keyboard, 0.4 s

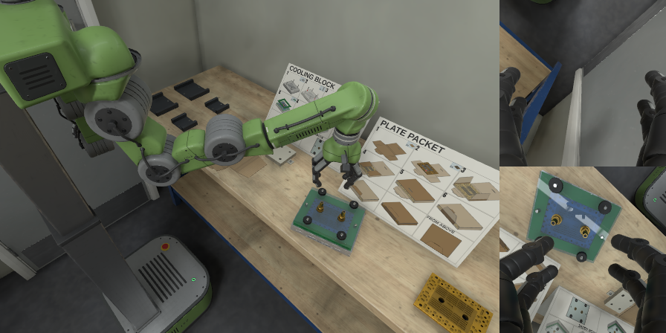R 235 604 546, 1 100 0, -99 1 11, 60, tips 18 -38 147, 18 38 147, -18 38 147, -18 -38 147. L -719 840 1043, 0 100 0, -100 0 1, 126, tips 18 74 147, 18 -74 147, -18 -74 147, -18 74 147. Base. Camera 832, 0 71 70, 100 0 0

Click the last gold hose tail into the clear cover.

esc
